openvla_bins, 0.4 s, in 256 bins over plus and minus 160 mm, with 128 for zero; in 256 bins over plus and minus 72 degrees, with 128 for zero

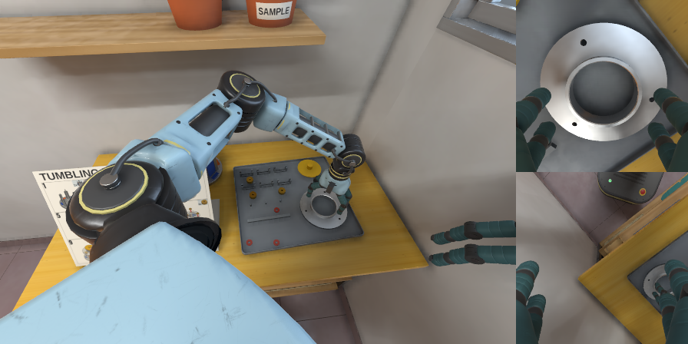R 329 141 282, 0 64 76, -85 -41 35, 112, tips 19 -66 131, 19 66 131, -19 66 131, -19 -66 131. L 230 90 684, 0 64 77, 80 46 -38, 94, tips 19 55 131, 19 -55 131, -19 -55 131, -19 55 131. Base. Head 49 50. Camera 1468, 0 -64 -77

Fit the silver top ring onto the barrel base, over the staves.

128 128 128 128 128 128 255 128 128 128 128 128 128 128 128 128 128 128 128 129 130 131 128 128 128 215 128 128 128 128 128 128 128 128 128 128 128 128 128 128 128 128 128
